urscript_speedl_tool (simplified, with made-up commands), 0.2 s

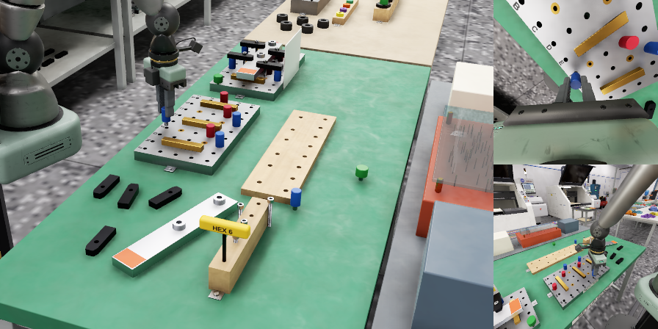R -178 654 1394, 0 100 0, 66 0 -75, 20. Base. Camera 1547, 1 50 87, 100 -3 0

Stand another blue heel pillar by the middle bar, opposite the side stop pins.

speedl(in_tool([-0.003, 0.002, 0.002, 0.00, 0.00, 0.00]), a=5)
rq_move(255)
set_base([0.000, 0.000, 0.00])
